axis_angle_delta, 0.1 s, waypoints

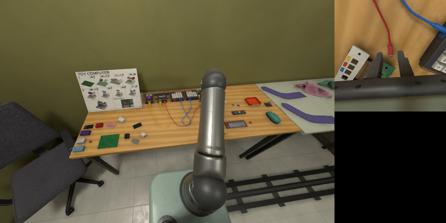R 649 -225 47, 1 0 -100, 87 49 1, 28. Base. Head -6 50. Camera 9 142 729, 64 -7 -77, -11 -99 0

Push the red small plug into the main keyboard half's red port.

position: 0.0 0.0 -2.8; rotation: 0.06 -0.02 1.00 1.0
base: 0.0 0.0 0.0
head: -0.6 -0.2
